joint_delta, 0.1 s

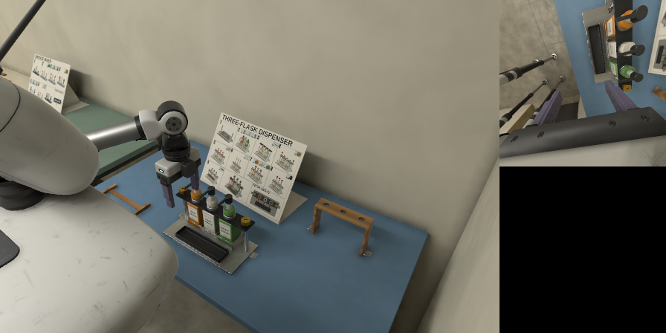R joints -96 112 62 124 56 99 53, 538 145 289, -1 0 -100, 100 0 -1, 80. Torso joints 628. Base. Camera 72 -424 852, 67 49 -56, 59 -81 -1

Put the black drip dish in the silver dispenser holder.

done
